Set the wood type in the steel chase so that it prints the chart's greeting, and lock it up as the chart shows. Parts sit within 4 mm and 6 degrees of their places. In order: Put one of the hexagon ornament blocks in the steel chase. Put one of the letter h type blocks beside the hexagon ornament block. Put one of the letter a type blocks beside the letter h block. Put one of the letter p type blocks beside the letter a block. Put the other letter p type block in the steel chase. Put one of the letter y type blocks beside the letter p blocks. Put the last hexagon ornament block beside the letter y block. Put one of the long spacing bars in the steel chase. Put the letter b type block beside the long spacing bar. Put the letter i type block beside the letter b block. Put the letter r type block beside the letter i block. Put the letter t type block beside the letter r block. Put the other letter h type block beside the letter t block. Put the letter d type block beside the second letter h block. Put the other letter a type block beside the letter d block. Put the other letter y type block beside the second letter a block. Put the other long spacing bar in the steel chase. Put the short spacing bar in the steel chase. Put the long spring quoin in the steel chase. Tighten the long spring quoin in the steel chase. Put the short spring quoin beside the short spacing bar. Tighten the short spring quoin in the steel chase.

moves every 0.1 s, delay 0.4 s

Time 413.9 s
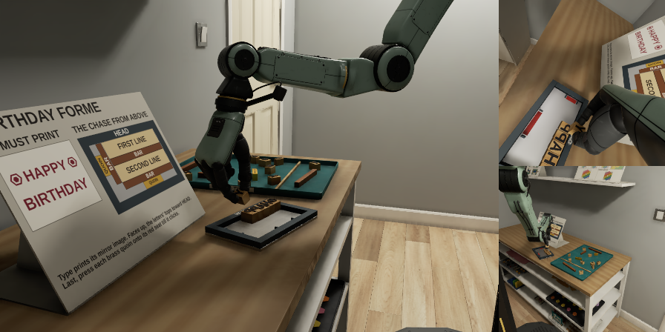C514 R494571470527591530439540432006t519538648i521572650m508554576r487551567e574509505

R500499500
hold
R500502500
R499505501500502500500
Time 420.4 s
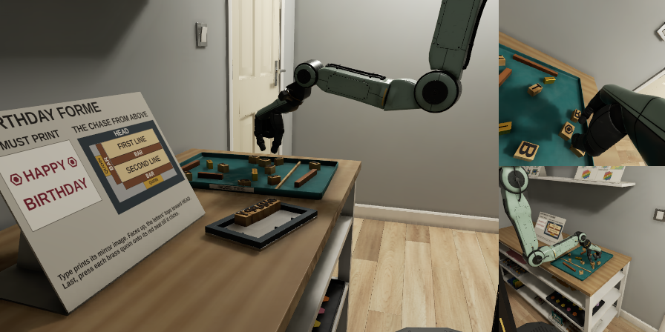C514 R515572593496600502429496571012t519534649i521578650m508553589r487548580e616525530

R494513496
R494517496
R497515498
R499511500
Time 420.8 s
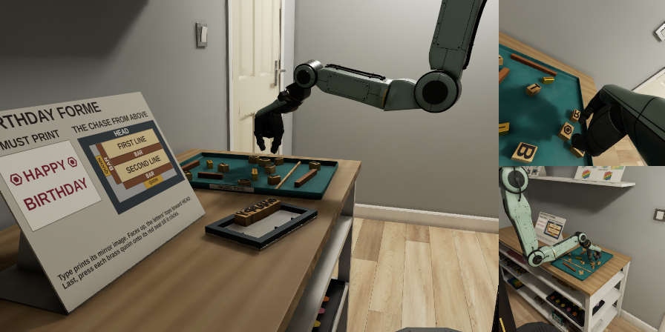C514 R515573592496600503429495571013t519534649i521579650m508553589r487548580e616525530

R500506500500500500500
hold
hold
hold
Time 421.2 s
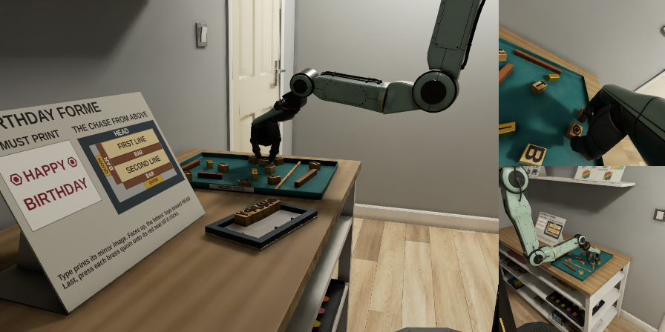C514 R513580591497600503429495571019t519529648i520583650m508553589r487548580e615525530

Rt500502500i500498500
Rt500505500i500495500
hold
Rt500504500i501495500
Rt500501500i500498500
Rt501504499i501494499m500500499r500500499
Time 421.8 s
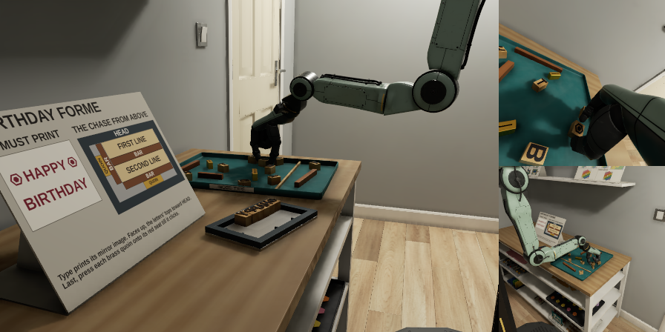C514 R513581591497600503429496571019t519530648i520582650m508553589r487548580e615525530

Rt501508498i501491497m500500496r500500496
Rt501510498i502490497
R500499500t501511497i502490497m500500496r500500496
R500493500i501490498m500500496r500500497
R500485500m500500496r500500497
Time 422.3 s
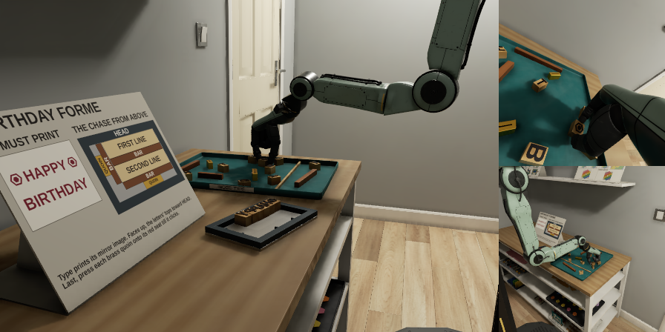C514 R513581591497600503429496571013t520533649i521578650m508553588r487548578e615525530

R500478498m500500496r500501497
R499476493t501510498m500500496r500501497
R497483480500499500500
R495492467m500500497r500501497
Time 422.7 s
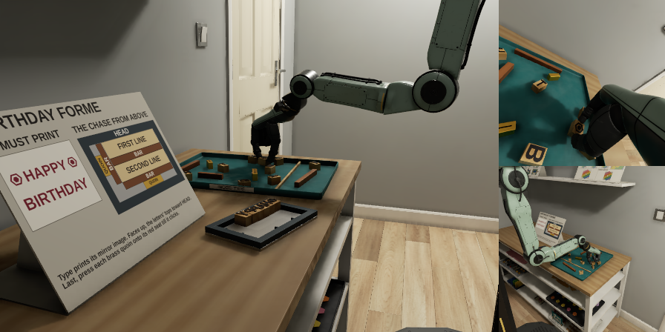C514 R513577591497600503429495571013t520534648i520578650m508553582r487548574e615525530

R494497456501499500500
R493498450501498501500m500501498r500501498
R493499448500498501500m500501498r500501498
R493499448500498501500
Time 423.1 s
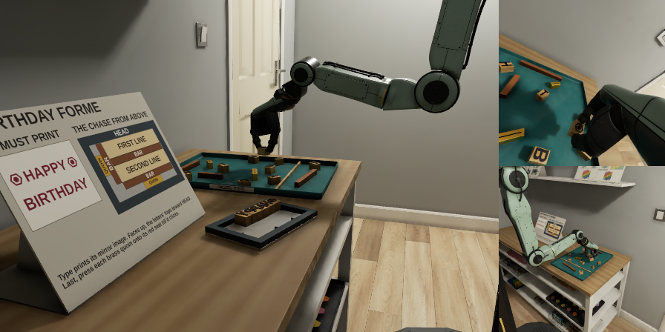C514 R512570584496600503429495570013t520534648i520578650m508553579r487549571e616525529

R493499447
R493500447500498500500
R492500448500497501500
R492500448
